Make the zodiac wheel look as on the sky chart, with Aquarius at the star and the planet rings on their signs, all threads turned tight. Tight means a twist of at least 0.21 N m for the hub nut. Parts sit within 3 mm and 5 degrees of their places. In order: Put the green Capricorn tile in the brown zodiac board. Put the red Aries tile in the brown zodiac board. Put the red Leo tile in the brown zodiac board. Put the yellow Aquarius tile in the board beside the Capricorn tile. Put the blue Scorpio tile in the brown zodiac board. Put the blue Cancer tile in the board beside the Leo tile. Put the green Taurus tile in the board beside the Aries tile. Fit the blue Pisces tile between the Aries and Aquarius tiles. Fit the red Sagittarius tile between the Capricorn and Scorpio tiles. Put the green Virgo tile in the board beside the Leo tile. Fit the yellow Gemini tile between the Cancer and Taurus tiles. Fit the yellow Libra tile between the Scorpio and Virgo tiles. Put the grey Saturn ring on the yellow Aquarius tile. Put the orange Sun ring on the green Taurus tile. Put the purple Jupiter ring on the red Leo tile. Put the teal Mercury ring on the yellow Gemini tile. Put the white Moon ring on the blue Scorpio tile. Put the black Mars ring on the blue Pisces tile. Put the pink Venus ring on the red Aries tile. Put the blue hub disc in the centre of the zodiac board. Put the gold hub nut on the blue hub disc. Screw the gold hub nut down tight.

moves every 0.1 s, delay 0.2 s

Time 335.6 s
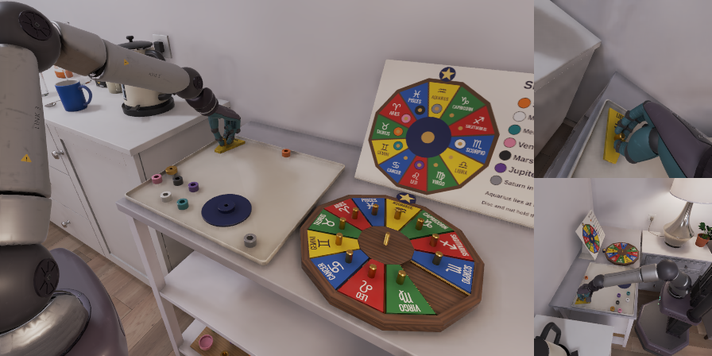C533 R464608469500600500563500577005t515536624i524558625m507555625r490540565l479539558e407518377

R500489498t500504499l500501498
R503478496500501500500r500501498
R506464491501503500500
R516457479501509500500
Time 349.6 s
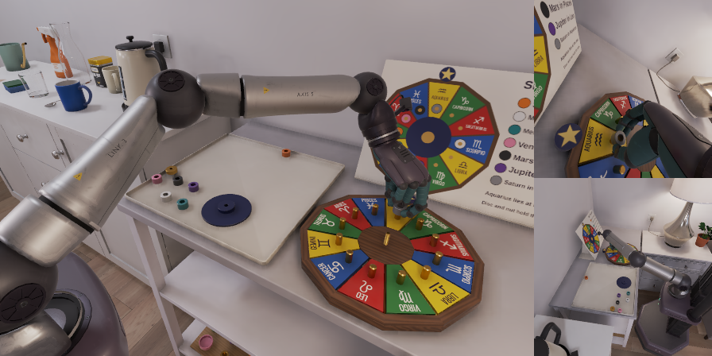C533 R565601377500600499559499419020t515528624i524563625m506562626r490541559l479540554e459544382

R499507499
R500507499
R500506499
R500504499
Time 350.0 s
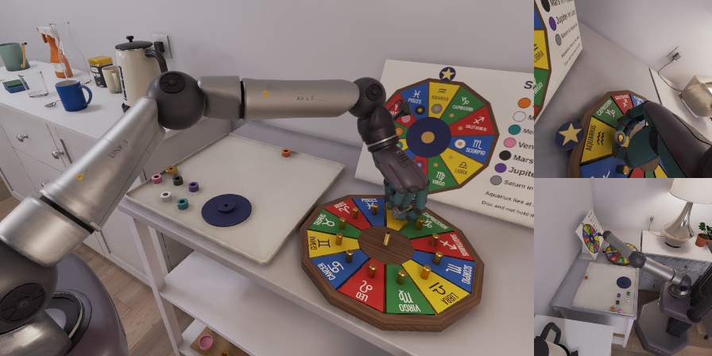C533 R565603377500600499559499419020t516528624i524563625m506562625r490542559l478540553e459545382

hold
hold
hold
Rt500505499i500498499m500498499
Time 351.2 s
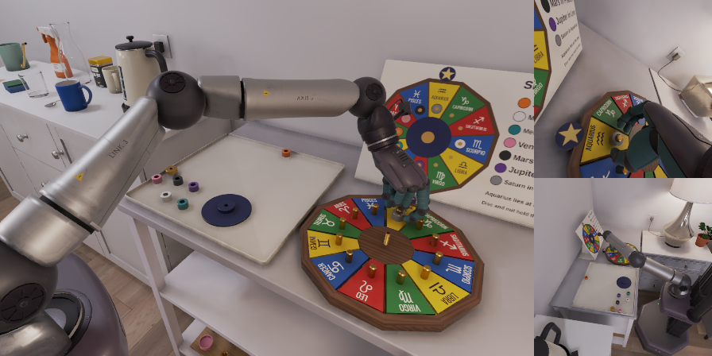C533 R565601377500600499559499419041t515518624i524574625m506574625r490542560l479539555e459545382

R477480533500495500500r500500502l500500502e480492508
R467484547500493500500e471493513
R460489556500492500500r500500502e466495515
R455494562500491501500r500499501l500500501e465498515
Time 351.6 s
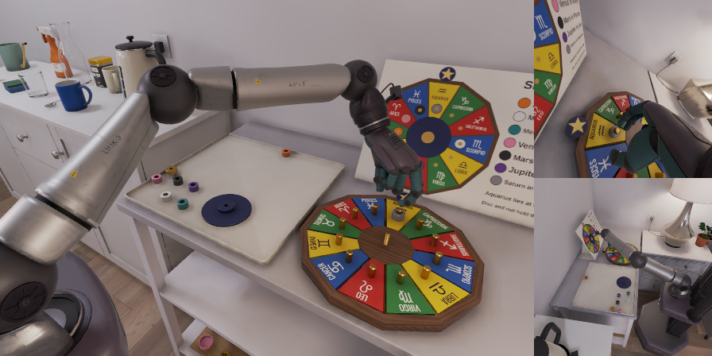C533 R559595386500600499563499422042t515518624i524576625m506575625r490543563l479538558e453542384

R453497564501491501500e466500514
R453499565501490501500r500499501l500501501e468503513
R453499565501490500500
R453499565500490500500r500499501
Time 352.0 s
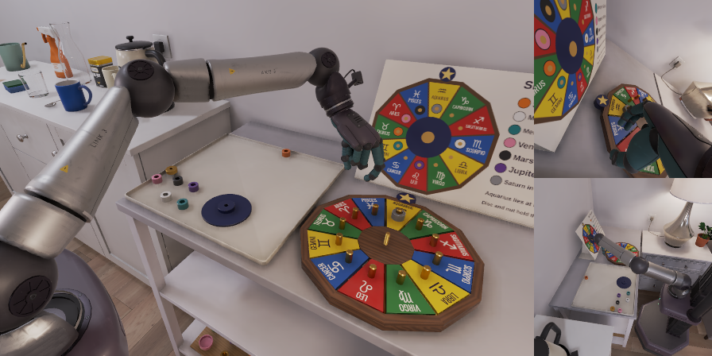C533 R545593406500600500570500429042t515518624i524576625m506575625r490542564l478539559e442542389

R454499565500491500500r500499501
R454499565500491500500
R454500565500491500500
R453502565501490501500
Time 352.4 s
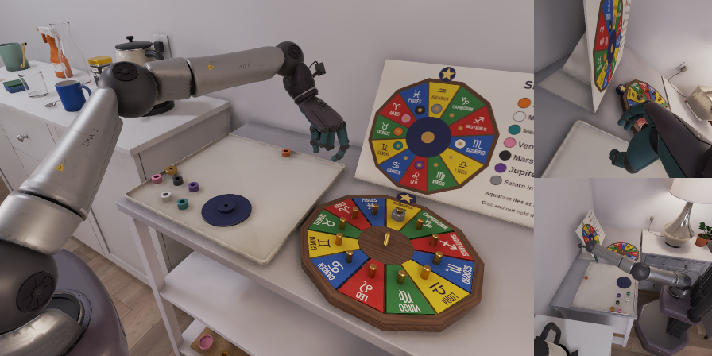C533 R530593428500600499577499436042t515518624i524576625m506575625r490540566l478539559e434544392

R454504563501490501500
R460509555501492501500
R468514544500494500500
R479517528500496500500
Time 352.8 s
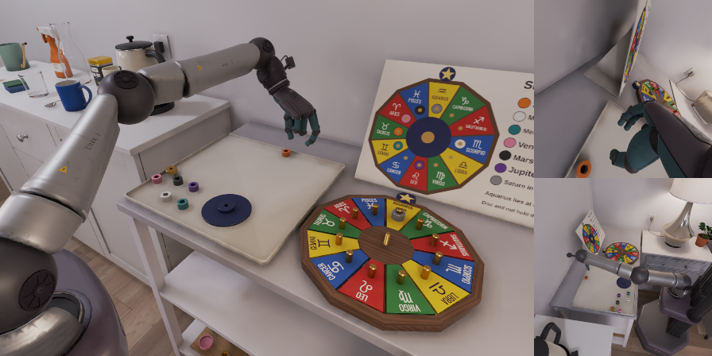C533 R518594446500600500583500444042t515518624i524576625m506575625r490540566l478539559e432547394

R489516515
R495511505
R498506501
hold
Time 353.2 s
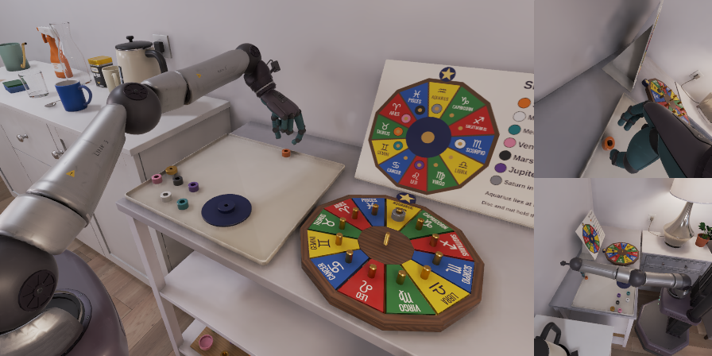C533 R511600456500600499585500448042t515518624i524576625m506575625r490540566l478539559e434554396

hold
hold
hold
R500507498501500500500t500505500i500495500m500495500
R500515497
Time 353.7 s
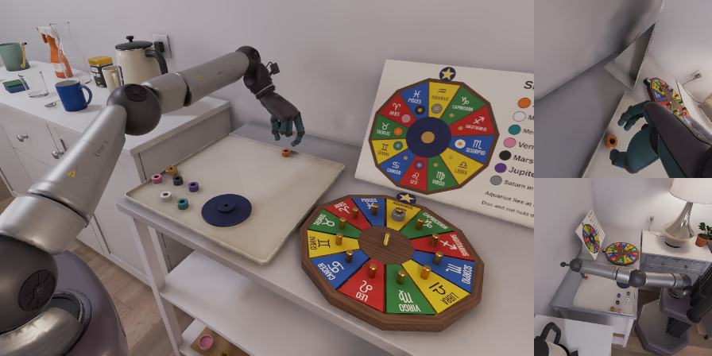C533 R511601456500600500585500448042t515518624i524576625m506575625r490540566l478539559e433554396

R500521497i500495500m500495500
R500522497t499504500i500495500m500495500
R500518498t499504500i500495500m500495500
R500513498t500504500i500495500m500495500
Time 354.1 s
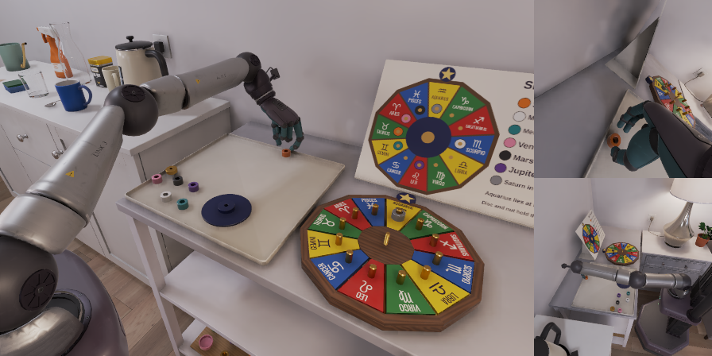C533 R511605456500600500585500448032t516523624i524570625m506570625r490540566l478539559e432555397

R500508499t500504500i500495500m500495500
Rt500504500i500495500m500495500
R500501499t500504500i500494500m500495500
Rt500501500i500498500m500499500
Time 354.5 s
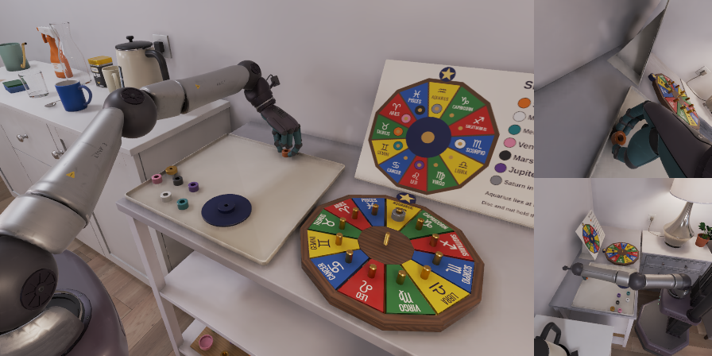C533 R511610456500600500585500448022t515527624i524564626m506564626r490540566l478539559e431556398

Rt501505499i499498499m500497499r500500499
Rt501507498m500497498r500500497l501500497
Rt501508498i499496499m500495498
Rr500500497
R500496499m500496499r500500497l500500498
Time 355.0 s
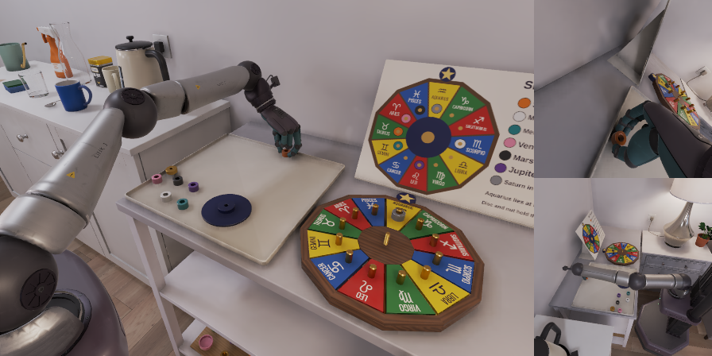C533 R511610456500600500585500448019t515528624i524562626m506562626r490540564l479539558e431556398

R500490498t500507499l500500498e500500500
R501480495
R503468488r500501498l500501498
R506462475t500506499i500497499m500497499l500501499
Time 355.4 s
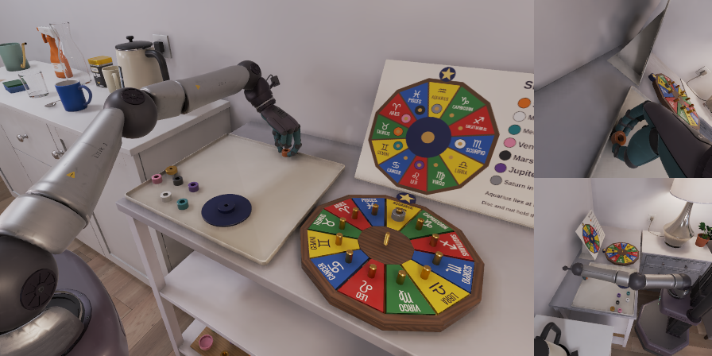C533 R511609456500600500585500448019t515528625i524562626m506562626r490540561l479539555e430556398

R512460457r499501500
R516467440l500500501
R520477429
R521487424t500507498e477464484
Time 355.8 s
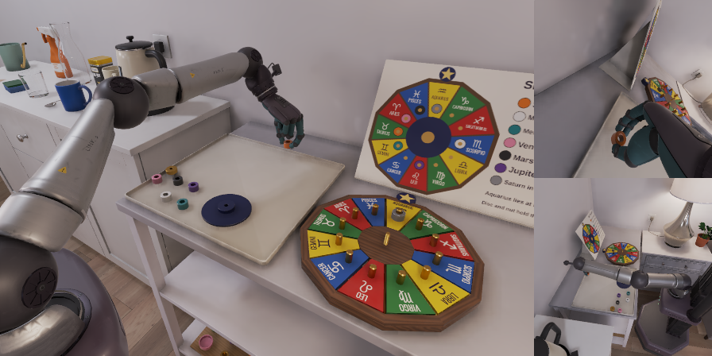C533 R513599450500600500585500448019t515528625i524562626m506562626r490541559l479540554e427549396

R521494422t500508498m500496498e482470485
R521497421r500500499l501500499e487473485
R522498421
R522499421m500496499
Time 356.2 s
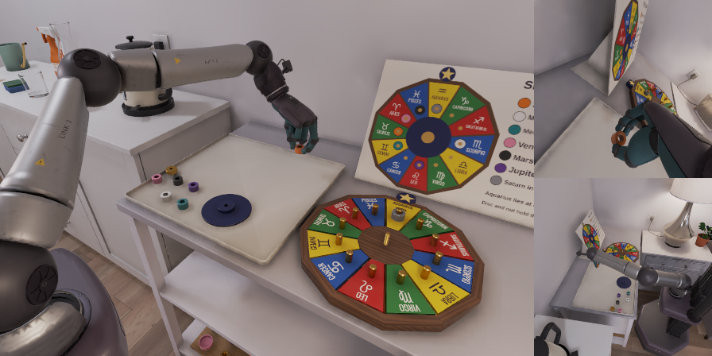C533 R520593424500600501585501448019t515528625i524562626m506562626r490541560l478540555e418534389

R522499421499500500500
R521500421
R521501421
R520503427
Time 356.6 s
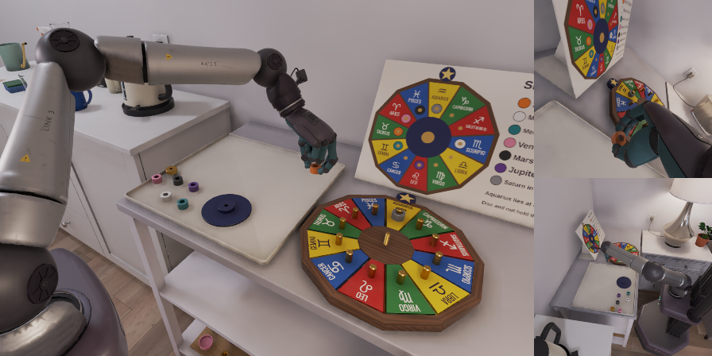C533 R527593399500600500585501448019t515528625i524562626m506562626r490541559l479540554e419525384

R517506436
R513509452
R508512468
R504511482
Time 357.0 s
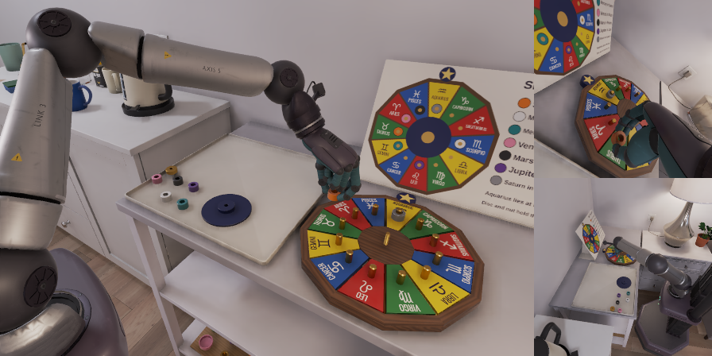C533 R533594376499600500585501448019t515528625i524562626m506562626r490541559l479540554e423519378

hold
hold
hold
hold
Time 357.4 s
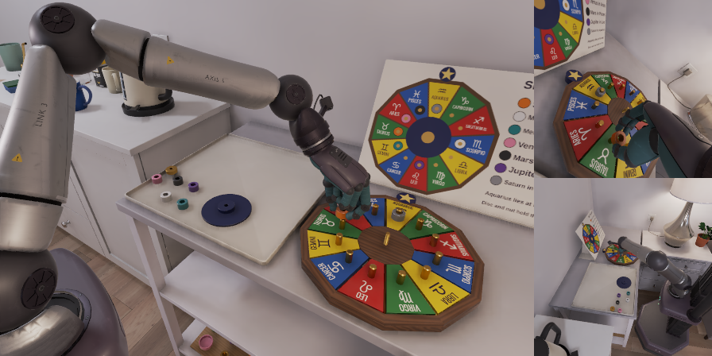C533 R534597371500600500585500448019t515528625i524562626m506562626r490541559l479540554e425519378

hold
R501500499
R502500498500500499500
R502501498
R502502498
R501504499
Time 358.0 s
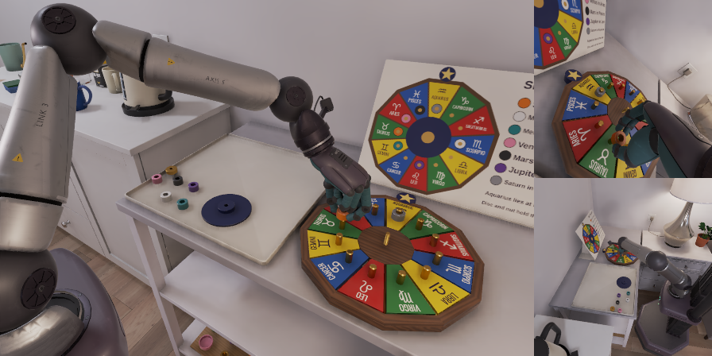C533 R535598370500600500585500448019t515528625i524562626m506562626r490541559l479540554e425519378

R500506499
R500507499
R500507499
R500507499
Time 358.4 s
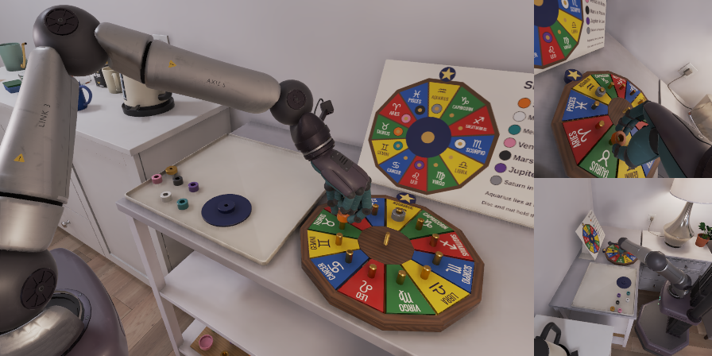C533 R535599370501600500585499448019t515528625i524562626m506562626r490541559l479540554e426520378

R500508499
R500507499
R500507499
R500507499
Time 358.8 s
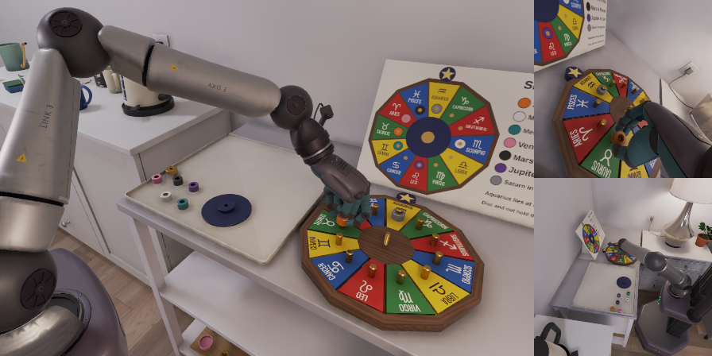C533 R535602370500600500585499448019t515528625i524562626m506562626r490541559l479540554e426521379

R500507499e501505504
R500507499e501505504
Re501504503
hold
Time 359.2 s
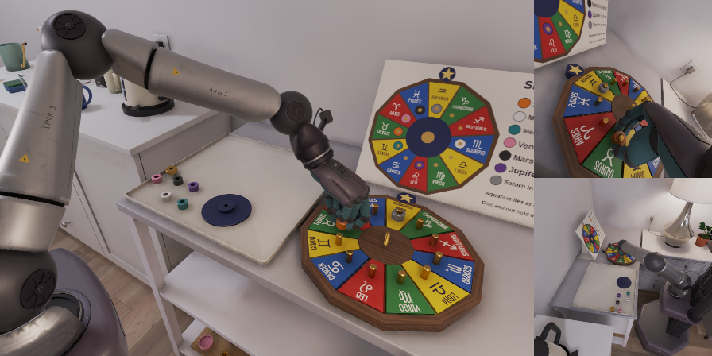C533 R535604370500600500585499448019t515528625i524562626m506562626r490541559l479540554e426522380

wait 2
R500500499t500505499i499498499m500497499
Rt500501500i500499500m500499500
R500499499t500498500i500502500m500502500
R500496499t500496500i500504500m500504500
R500491499t500494500i500508500m500509500r500500501l500500501
R499485499t500490500i500512500m500513500r500500502l500499502
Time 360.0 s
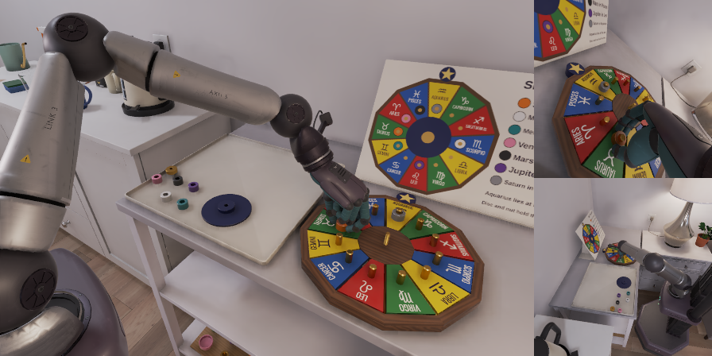C533 R535605370500600500585499448021t515527625i524563626m506563626r490541559l479540554e427523380

R496481500500499500500t500494500m500509500l501498503
R492478503m500504499r500500502l501498503
R479478509501496500500r500500502
R464480517500494500500r500500502l500500502
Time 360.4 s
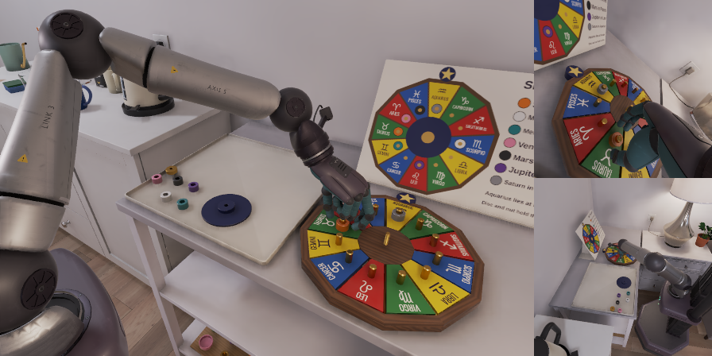C533 R535601370501600500586499448041t515518625i524574626m506575626r490541561l479539556e425521379

R448485525500491500500r500500502
R438490530500489500500r500500502
R432494533500488501500r500500502l500501501
R429497534500487501500e440492479
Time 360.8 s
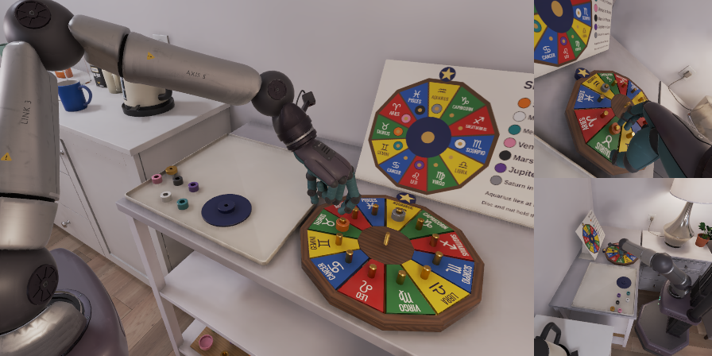C533 R526595375501600500588499453043t515518625i524576626m506575625r490541564l479538558e415517376

R428499534500487501500r500499501
R428500535500487501500
R428500534500488501500
R428500534500488501500
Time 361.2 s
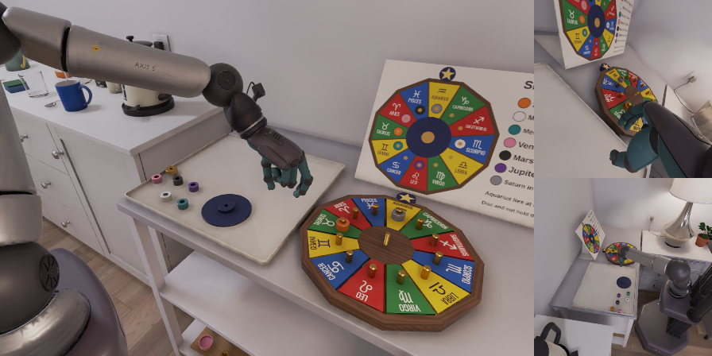C533 R501593388501600500595499468043t515518625i524576626m506575625r490540566l478539559e391513367

R428499534500488501500
R428500535500487500500
R428501535500487500500
R430504534500487501500
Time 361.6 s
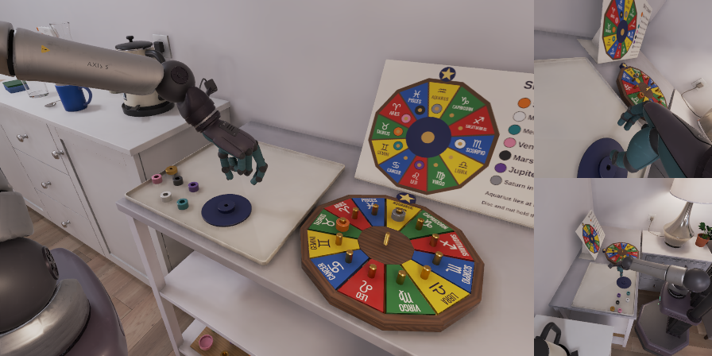C533 R481594398500600500598500479043t515518625i524576626m506575625r490540566l478539559e379514361

R439509529500489501500
R451514523500491501500
R468517515
R482517508
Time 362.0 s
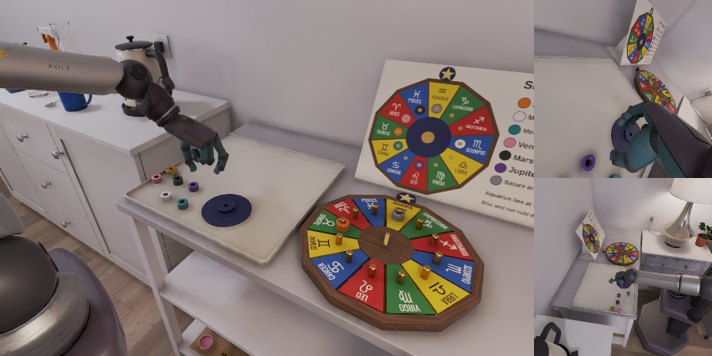C533 R458595410500600500600500493043t515518625i524576626m506575625r490540566l478539559e367516353

R493512503
hold
hold
R500500499
